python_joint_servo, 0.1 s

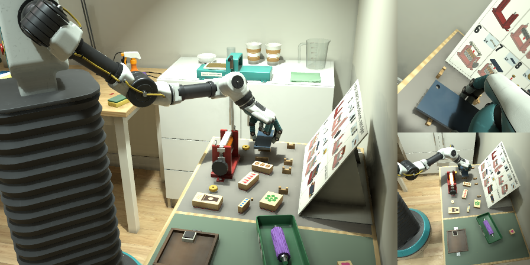R joints 42 -1 45 -28 -59 49, 648 -279 67, 0 0 -100, 77 -64 0, 49, tips 15 16 124, 24 80 125, 6 80 125, -10 41 57, -22 41 52. Torso joints 424. Base. Camera -117 -1439 728, 37 83 -42, 90 -43 -4
arm.servo_j([0.724, -0.024, 0.780, -0.492, -1.028, 0.857])
arm.gripper.move(0.049)
arm.move_thumb(0.015, 0.016, 0.124)
arm.move_index(0.024, 0.080, 0.125)
arm.move_middle(0.006, 0.080, 0.125)
arm.move_ring(-0.010, 0.041, 0.057)
arm.move_little(-0.022, 0.041, 0.052)
torso.move(0.424)
base.move(0.000, 0.000, 0.000)

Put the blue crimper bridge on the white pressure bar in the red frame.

arm.servo_j([0.709, -0.028, 0.995, -0.450, -1.208, 0.757])
arm.gripper.move(0.034)
arm.move_thumb(0.016, 0.037, 0.120)
arm.move_index(0.022, 0.069, 0.123)
arm.move_middle(0.006, 0.070, 0.123)
arm.move_ring(-0.010, 0.042, 0.057)
arm.move_little(-0.022, 0.042, 0.051)
base.move(0.000, 0.000, 0.001)
